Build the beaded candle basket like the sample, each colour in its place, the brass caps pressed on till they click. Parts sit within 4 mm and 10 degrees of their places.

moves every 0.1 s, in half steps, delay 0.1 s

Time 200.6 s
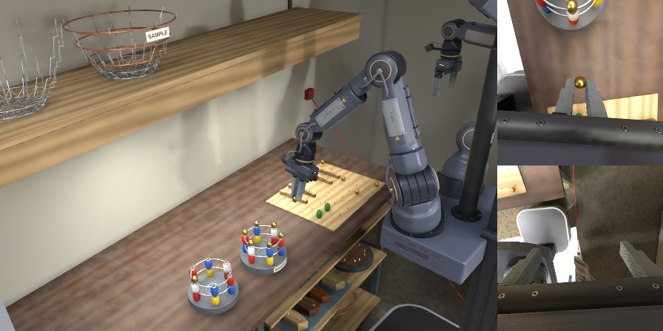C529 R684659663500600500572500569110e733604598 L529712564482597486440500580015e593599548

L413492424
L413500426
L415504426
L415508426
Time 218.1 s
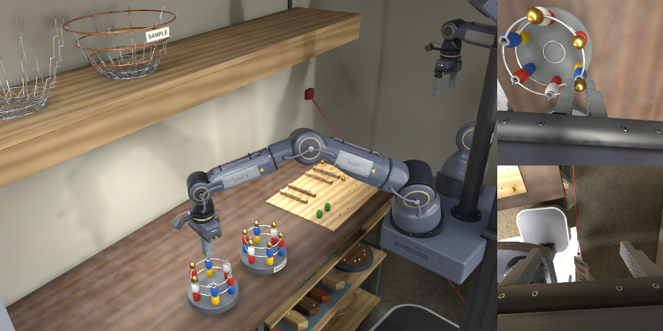C529 R683658663500600500572500569110e733604598 L463722510500600500440500580015e539642524

L504522499
L504526499
hold
L504526497
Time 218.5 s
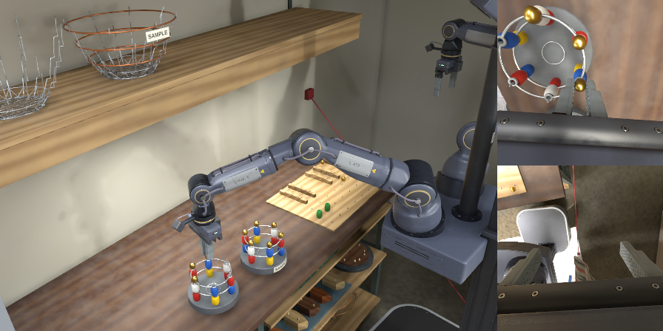C529 R684659663500600500572500569110e733604598 L463723510499600500440500580015e539643524

hold
hold
L504514497
L504504497502500498510
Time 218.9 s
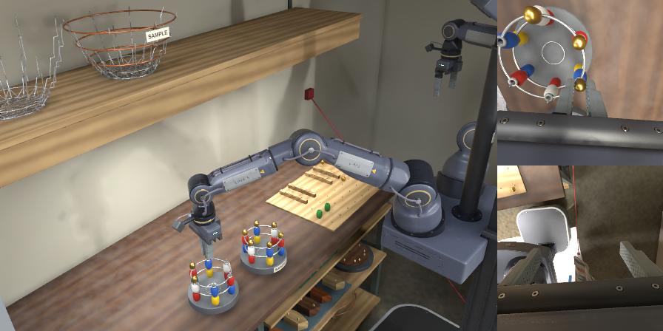C529 R684659663500600500572500569110e733604598 L463723510499600500440500580015e539643524

L504502497502500498508
L504502497500500500500
hold
hold
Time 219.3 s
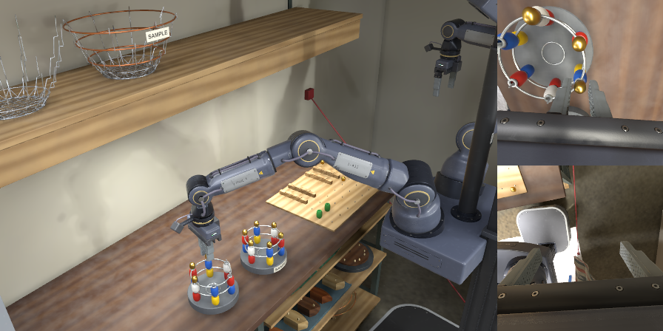C529 R683658663500600500572500569110e733604598 L463724510500600500440500580023e539643524

L506490499
L504484499
L504482499
L504486499
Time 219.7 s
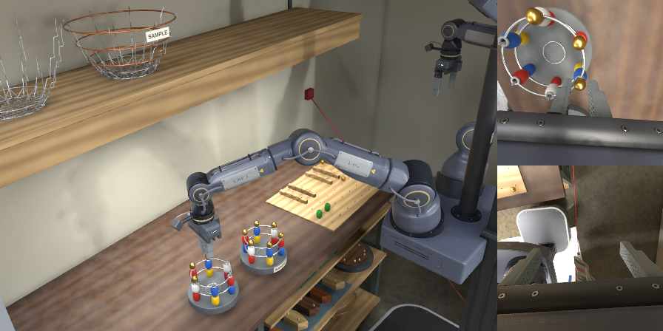C529 R683658663500600500572500569110e733604598 L463721510500600500440500580023e539642524

hold
hold
hold
L504500499500500500477
hold
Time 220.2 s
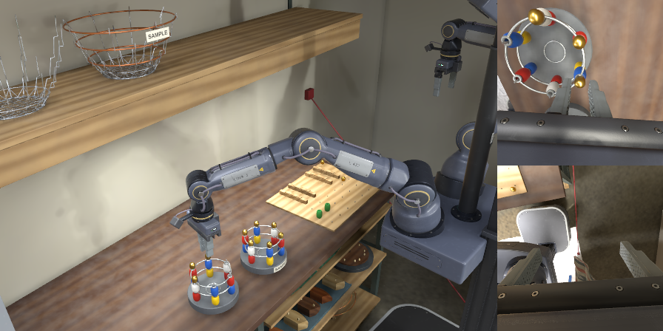C529 R683658663500600500572500569110e733604598 L463720510501600500440500580023e539642524

hold
hold
hold
hold
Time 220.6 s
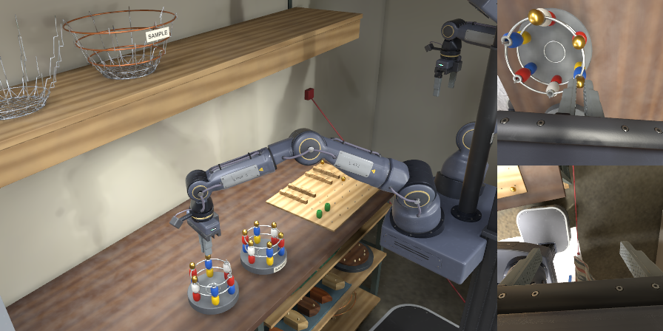C529 R683658663500600500572500569110e733604598 L463720510501600500440500580000e539642524

L506500499
hold
L506504499
L504510499
L504516499
